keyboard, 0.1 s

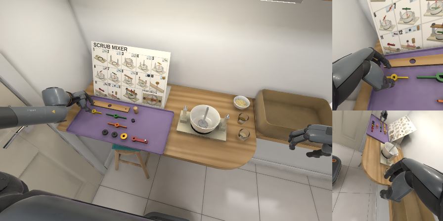R 470 528 233, 1 100 0, -77 1 64, 35, tips 17 21 123, 26 72 125, 6 73 124, -13 41 67. L -394 654 523, 21 98 1, 23 -4 -97, 18, tips 16 -23 123, 26 -71 125, 6 -43 75, -13 -40 67. Base. Head 11 53. Camera 712, 0 80 61, 100 0 0

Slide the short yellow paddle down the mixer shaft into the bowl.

L> w1 e4
